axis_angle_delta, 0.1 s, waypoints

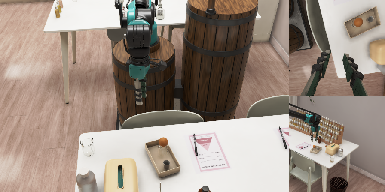R 229 652 922, 0 0 -100, 34 94 0, 34. Camera 217 1539 1655, 0 -77 -64, -100 2 -3

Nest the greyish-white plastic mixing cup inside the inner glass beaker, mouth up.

position: -3.4 6.1 -1.4; rotation: 0.17 0.13 -0.98 1.9
